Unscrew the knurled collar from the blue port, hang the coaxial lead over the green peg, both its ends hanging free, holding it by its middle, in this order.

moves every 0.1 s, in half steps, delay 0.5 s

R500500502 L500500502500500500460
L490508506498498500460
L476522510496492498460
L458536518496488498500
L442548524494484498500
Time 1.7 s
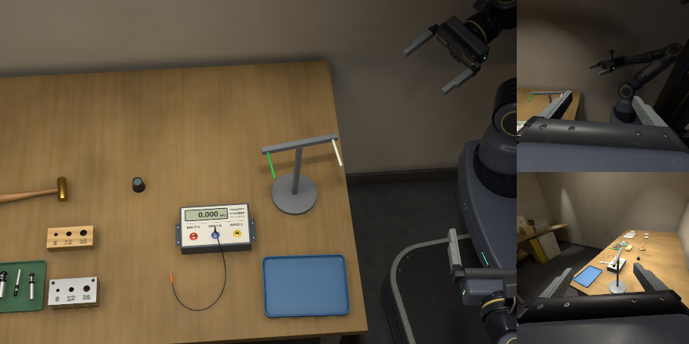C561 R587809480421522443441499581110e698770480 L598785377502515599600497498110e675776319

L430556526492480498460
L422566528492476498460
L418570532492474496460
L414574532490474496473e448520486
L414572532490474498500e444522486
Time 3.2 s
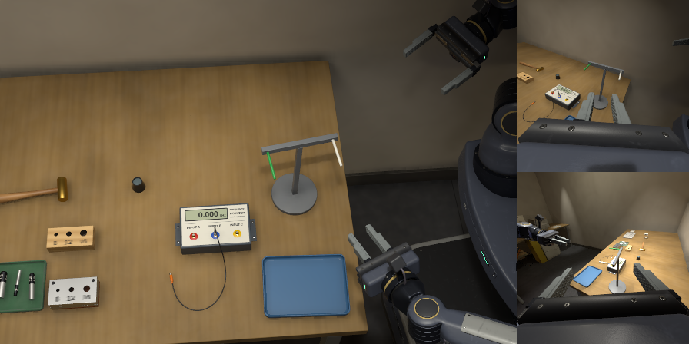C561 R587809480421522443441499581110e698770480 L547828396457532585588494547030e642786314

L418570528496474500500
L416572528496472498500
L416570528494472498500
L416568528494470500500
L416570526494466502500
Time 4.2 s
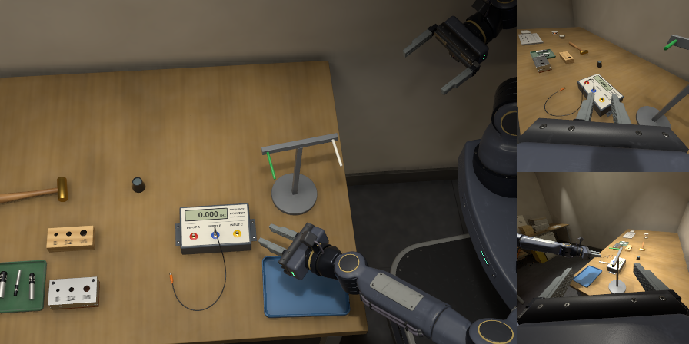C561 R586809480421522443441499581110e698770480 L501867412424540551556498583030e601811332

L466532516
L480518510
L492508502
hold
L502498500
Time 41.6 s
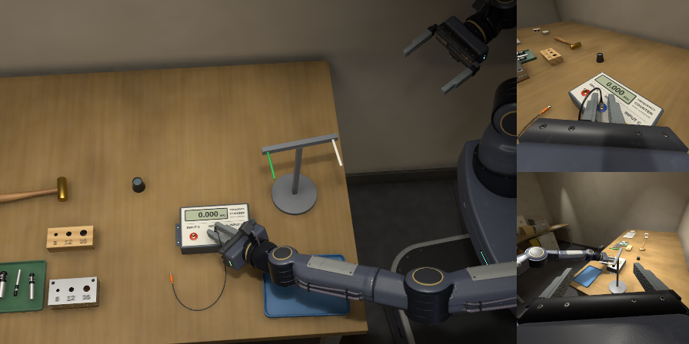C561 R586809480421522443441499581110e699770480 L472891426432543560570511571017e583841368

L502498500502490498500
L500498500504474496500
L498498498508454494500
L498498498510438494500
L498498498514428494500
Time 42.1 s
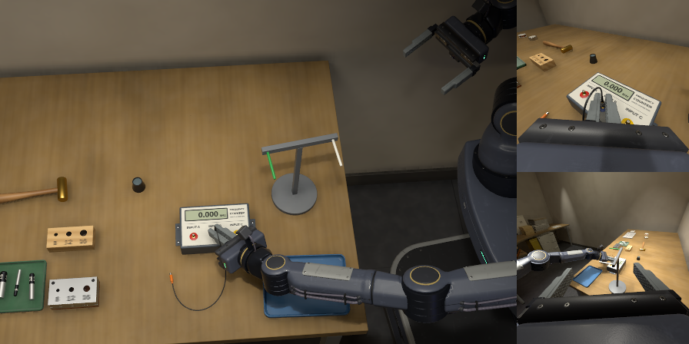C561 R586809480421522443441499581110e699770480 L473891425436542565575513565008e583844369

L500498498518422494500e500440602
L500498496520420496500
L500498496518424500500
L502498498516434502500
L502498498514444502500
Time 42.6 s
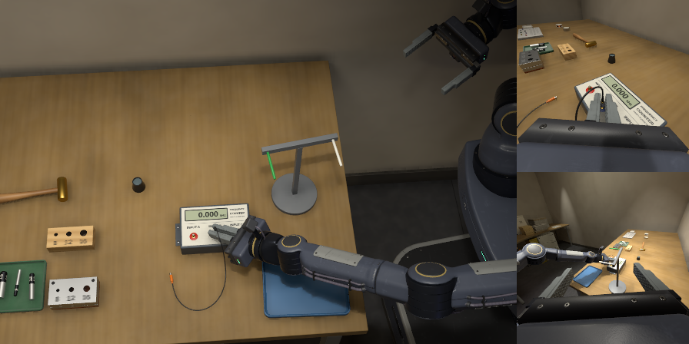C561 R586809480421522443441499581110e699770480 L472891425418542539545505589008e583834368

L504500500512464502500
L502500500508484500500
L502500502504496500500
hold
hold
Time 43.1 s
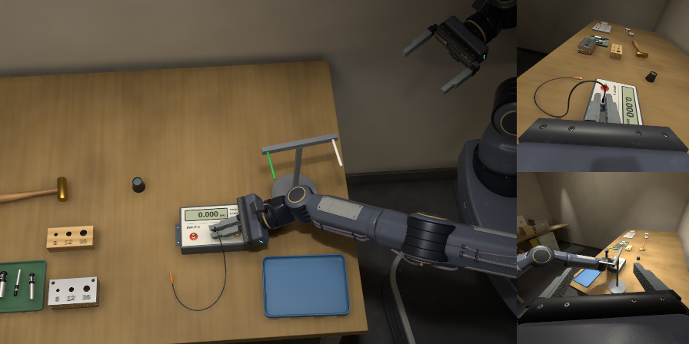C561 R586809480421522443441499581110e699770480 L472891423411542484478492597008e584830394

L502500502502502500510
L502500502502502500509
hold
hold
hold
hold
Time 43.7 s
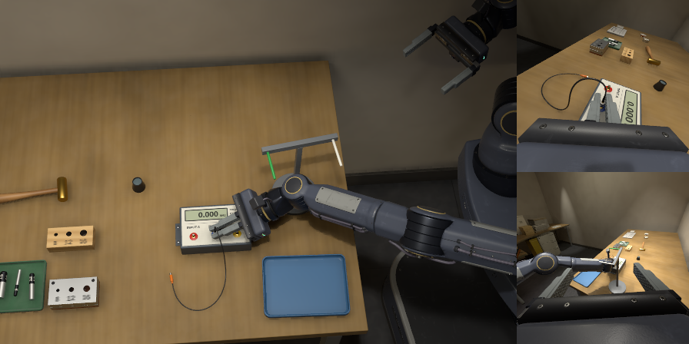C561 R586809480421522443441499581110e699770480 L472891423413542474467488594008e585836400

hold
hold
hold
hold
hold
L500496500498514500500
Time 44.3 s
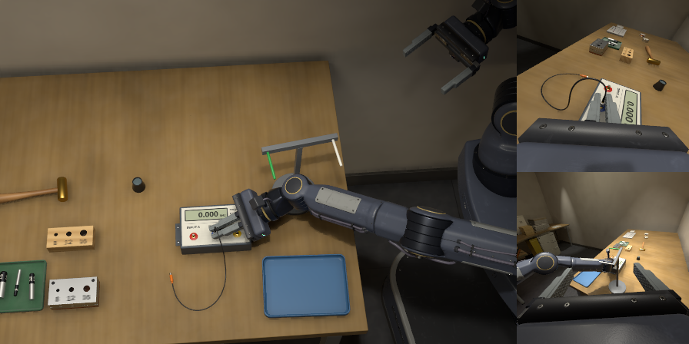C561 R586809480421522443441499581110e699770480 L472891423413542475467489594008e585836400

L500496500494534498500
L500496500490552498500
L500496502486566498500
L502500506484578500500e494482402
L506500508484582502500
L506500506484580504500
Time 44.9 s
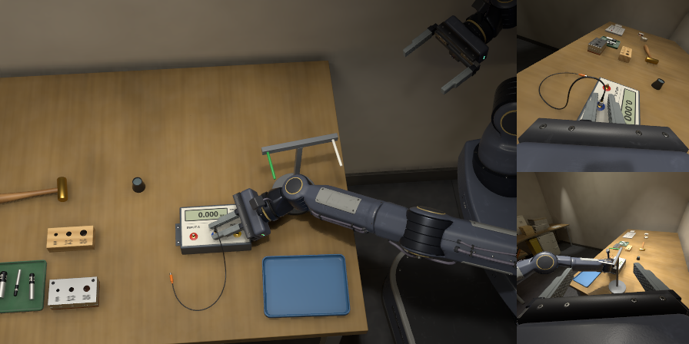C561 R586809481421522443441499581110e699770480 L472891424412542478471488595017e585835399

L504496502486578508500e500570428
L504498500490568510500
L504496500494554510483
L506498500496532506500
L504498498
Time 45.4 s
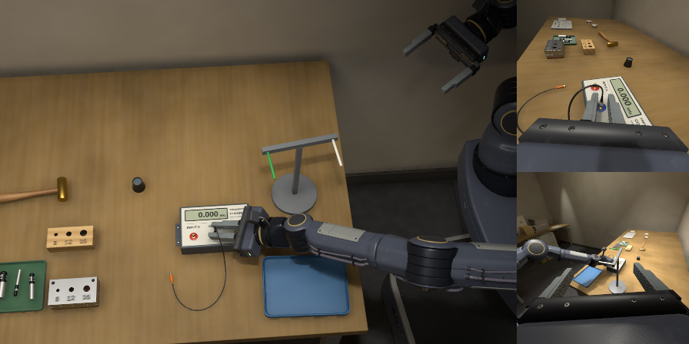C561 R586809480421522443441499581110e699770480 L472891425414543527531501595017e583827376

hold
hold
hold
hold
L500496500502486500500
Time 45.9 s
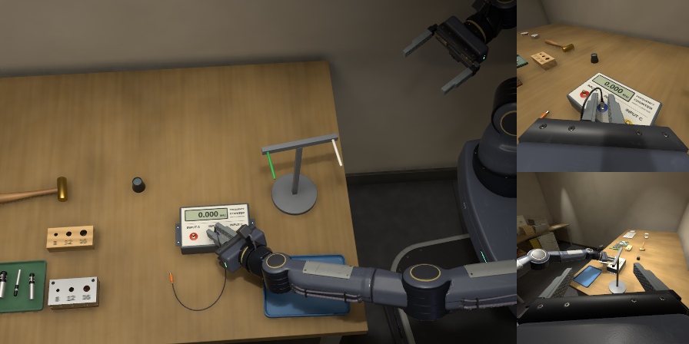C561 R586809480421522443441499581110e699770480 L473891426436543564574512566016e583842370

L500496500506466496500
L498496498510448494500
L498496498512436494500
L498496498514426494500
L498496496518420496500
L500496496520420498500
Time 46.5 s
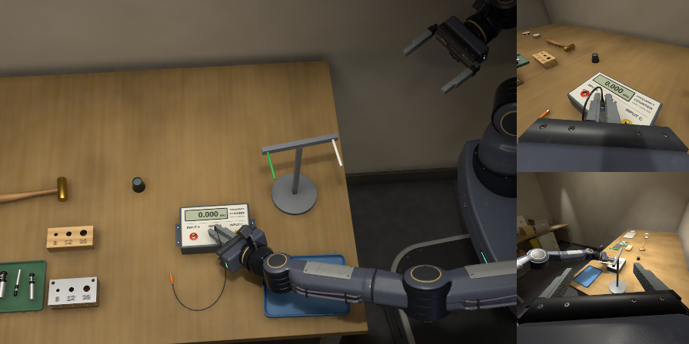C561 R587809480421522443441499581110e699770480 L473891425432542560570511571008e583841369

L500496496518426500500
L502496498516436502500
L502498498514448502510
L504498500510470502509
hold
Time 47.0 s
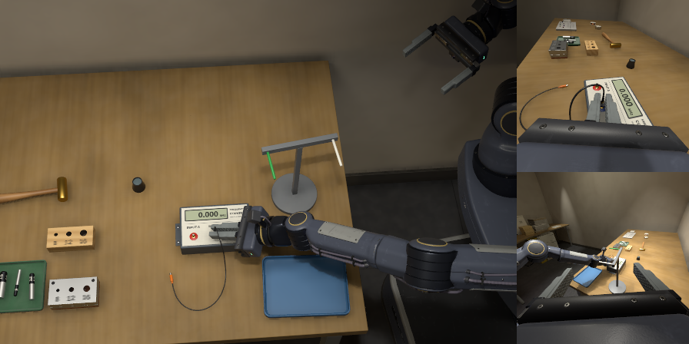C561 R586809480421522443441499581110e699770480 L472891424410542512512498599008e583827379

L502498502504498502500
hold
hold
hold
hold
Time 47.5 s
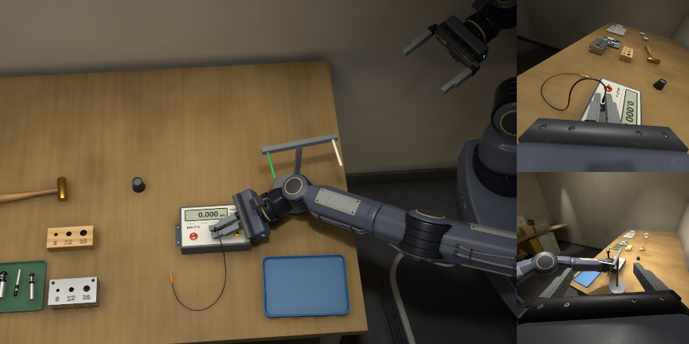C561 R586809480421522443441499581110e699770480 L472891423413542475467489594008e585837398

L502496498502502500500
L500496498498516500500
L500496500494534498500
L500498500490552498500
L500498504486566498500
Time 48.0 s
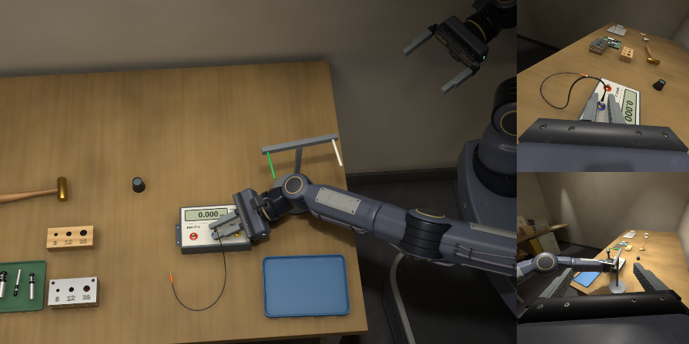C561 R586809480421522443441499581110e699770480 L472891423413542475467488594017e585837399

L502500506484576500500
L504500508484582502500
L506500506484582504500
L506498502486578508500
L504498498490566510500
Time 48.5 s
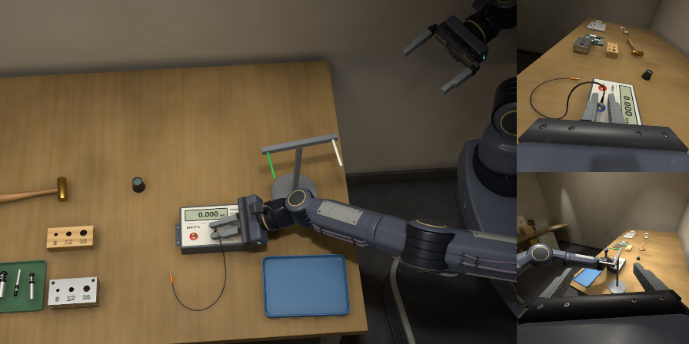C561 R586809480421522443441499581110e699770480 L472891424409542498495494600017e583830390

L504498498492552508483
L504498500496532506500
L504498500498514504500
hold
hold
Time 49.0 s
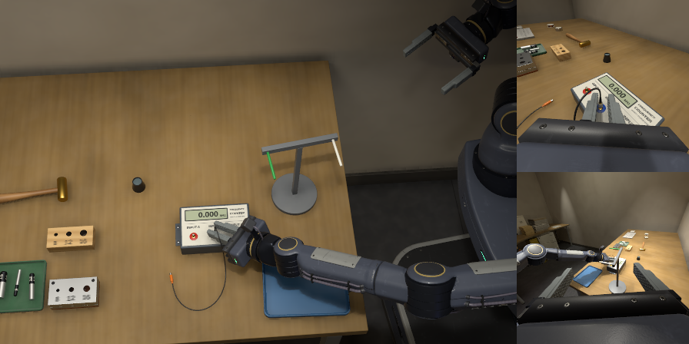C561 R586809480421522443441499581110e699770480 L472891426427543552561508579017e583834368

hold
hold
L502498500504486498500
L500498498506466496500
L498498498508448494500
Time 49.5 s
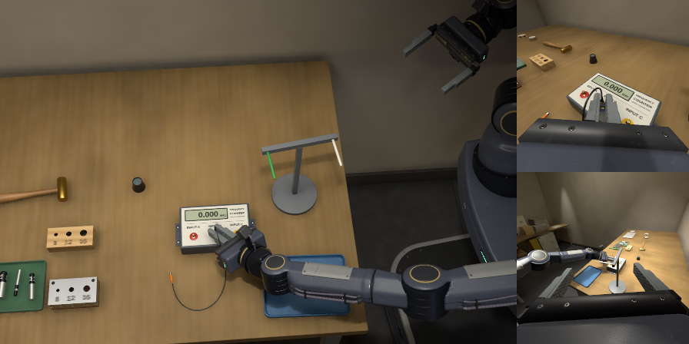C561 R586809480421522443441499581110e699770480 L473891425437542565575513565009e583843370

L500498498512436492500
L500500498516426492500
L500498496518422494500e500454598
L500498496518422498500
L502498496518426500500
L502498498518436500500
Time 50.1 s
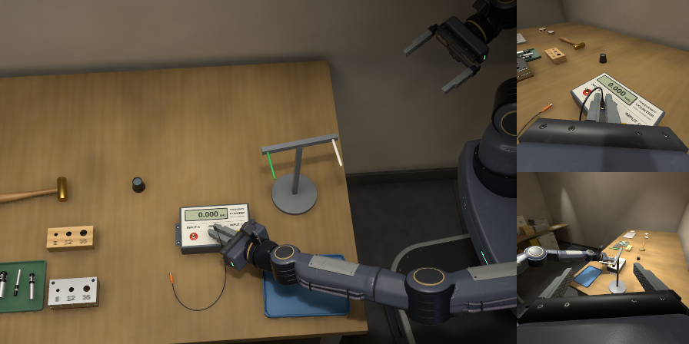C561 R587809480421522443441499581110e699770480 L472891425424542550558509581008e583836367

L504500498514450502500
L504500500510470502500
hold
L504500502504498500500
hold
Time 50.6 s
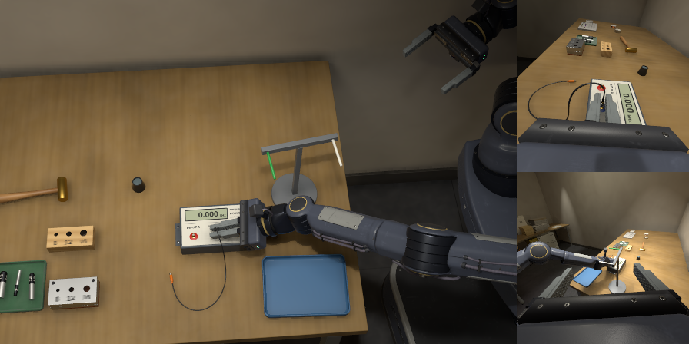C561 R586809480421522443441499581110e699770480 L472891423409542495491494599008e583829389

hold
L504500502502500500510
L504500502502500500509
hold
hold
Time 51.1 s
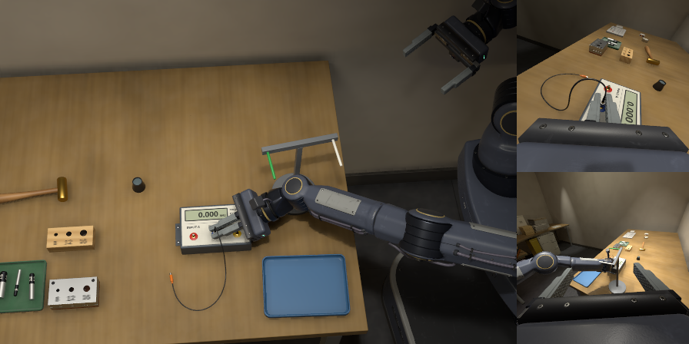C561 R586809480421522443441499581110e699770480 L472891423413542475467488594008e585837399

L500494500500508500500
L498496502496526498500
L498496502490546498500
L500498502488562498500
L502498504486572498500
L504500504484580502500
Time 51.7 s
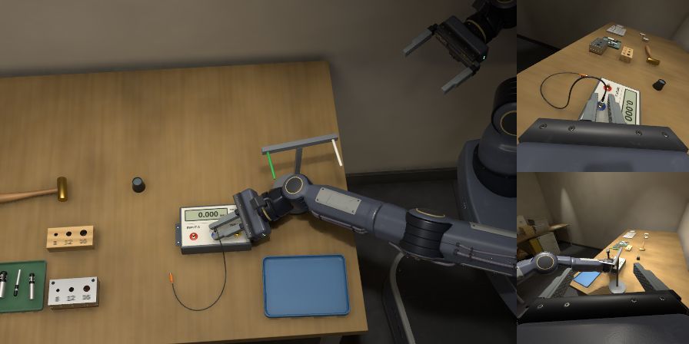C561 R586809480421522443441499581110e699770480 L472891423413542475467488594017e585837399

L506500506484584504500
L506500504486578506500
L504498500488570508500
L504498498490558510500
L506498498494542508483
